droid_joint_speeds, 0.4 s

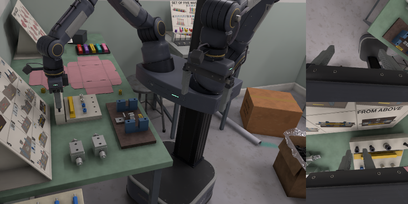R joints -8 53 -13 74 -12 55 36, 582 -204 91, 0 0 -100, -48 -87 0, 27. L joints 4 12 -1 93 -21 74 0, 433 318 287, 0 0 -100, 0 -100 0, 110. Torso joints 537. Base. Camera 994 593 633, -67 -53 -52, -66 75 7

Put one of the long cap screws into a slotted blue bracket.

[0.02, 0.06, 0.00, 0.00, 0.00, -0.07, 0.00, 0.75, 0.00, 0.00, 0.00, 0.00, 0.00, 0.00, 0.00, 0.00, 0.000, 0.000, 0.000, 0.000]
